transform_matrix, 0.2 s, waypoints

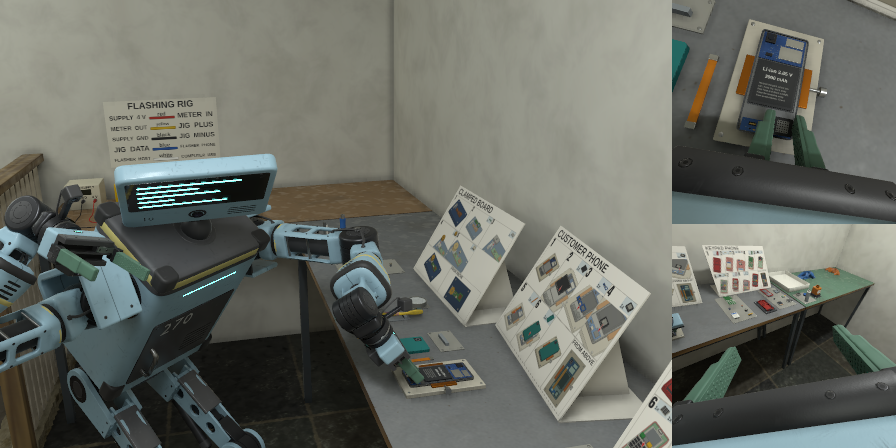R 376 -378 1171, 95 6 -30, 17 -92 35, 110. L 663 111 835, 42 45 -79, 72 -70 -1, 22. Base. Camera 1224 -974 1540, -55 79 -29, 83 56 -3
right matrix: 0.251 0.173 0.952 0.376 0.387 -0.920 0.065 -0.378 0.887 0.352 -0.298 1.171; gripper: 0.110
left matrix: 0.554 0.718 0.422 0.663 0.561 -0.696 0.447 0.111 0.615 -0.011 -0.789 0.835; gripper: 0.022
base: 0.000 0.000 0.000

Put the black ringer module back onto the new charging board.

left matrix: 0.554 0.717 0.422 0.664 0.562 -0.697 0.446 0.110 0.614 -0.010 -0.789 0.827; gripper: 0.010
